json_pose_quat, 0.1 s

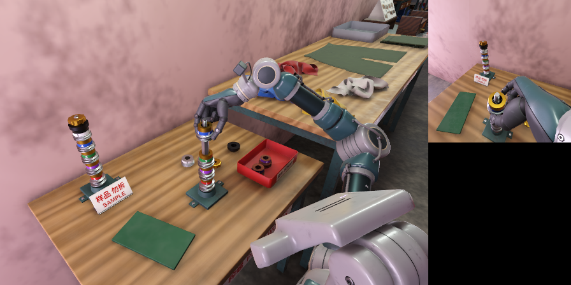R 477 -282 238, 0 56 -83, 100 0 0, 26, tips 15 19 124, 14 75 125, 6 45 63, -10 42 56, -22 42 51. Camera 96 197 619, 49 -66 -56, -81 -59 -1
{"arm": {"position": [0.477, -0.282, 0.238], "rotation": [0.209, -0.675, -0.676, -0.209], "gripper": 0.026, "thumb": [0.015, 0.019, 0.124], "index": [0.014, 0.075, 0.125], "middle": [0.006, 0.045, 0.063], "ring": [-0.010, 0.042, 0.056], "little": [-0.022, 0.042, 0.051]}}

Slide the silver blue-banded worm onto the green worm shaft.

{"arm": {"position": [0.477, -0.283, 0.198], "rotation": [0.209, -0.676, -0.675, -0.209], "gripper": 0.010, "thumb": [0.017, 0.046, 0.117], "index": [0.018, 0.049, 0.118], "ring": [-0.011, 0.042, 0.056], "little": [-0.021, 0.041, 0.051]}}
